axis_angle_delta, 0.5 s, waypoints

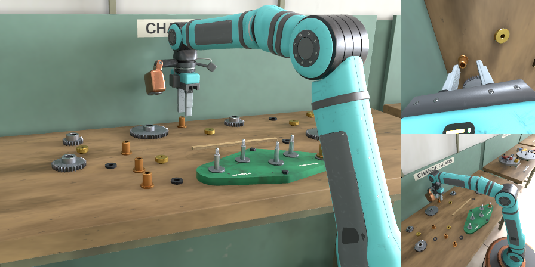R 831 20 58, 0 0 -100, -100 4 0, 40. Base. Camera -344 660 408, 82 -49 -30, -51 -86 2

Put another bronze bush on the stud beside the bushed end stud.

position: 0.9 0.0 -2.0; rotation: 0.37 -0.78 -0.50 0.1; gripper: 4.5
base: 0.0 0.0 0.0
